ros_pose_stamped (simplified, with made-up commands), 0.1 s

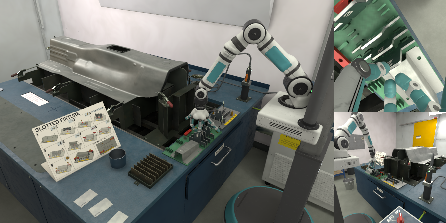R 490 222 121, 0 0 -100, 0 100 0, 14, tips 0 -15 147, 113 -37 129, 9 12 147, -9 12 147, -113 -37 129. Base. Camera -166 1357 996, 54 -68 -50, -78 -62 0
pose: {position: {x: 0.4898, y: 0.2217, z: 0.1213}, orientation: {x: 0.000, y: 1.000, z: -0.001, w: 0.000}}
gripper: {position: 0.0140}
thumb: {thumb_x: 0.0000, thumb_y: -0.0151, thumb_z: 0.1469}
index: {index_x: 0.1132, index_y: -0.0370, index_z: 0.1288}
middle: {middle_x: 0.0090, middle_y: 0.0122, middle_z: 0.1467}
ring: {ring_x: -0.0086, ring_y: 0.0120, ring_z: 0.1467}
little: {little_x: -0.1126, little_y: -0.0367, little_z: 0.1293}
base: {forward: 0.0000, left: 0.0000, turn_left: 0.000}

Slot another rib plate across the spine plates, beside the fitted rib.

pose: {position: {x: 0.4926, y: 0.2255, z: 0.0981}, orientation: {x: -0.001, y: 1.000, z: 0.000, w: 0.002}}
gripper: {position: 0.0142}
thumb: {thumb_x: 0.0000, thumb_y: -0.0150, thumb_z: 0.1469}
index: {index_x: 0.1134, index_y: -0.0372, index_z: 0.1286}
middle: {middle_x: 0.0088, middle_y: 0.0121, middle_z: 0.1468}
ring: {ring_x: -0.0085, ring_y: 0.0126, ring_z: 0.1472}
little: {little_x: -0.1128, little_y: -0.0368, little_z: 0.1296}
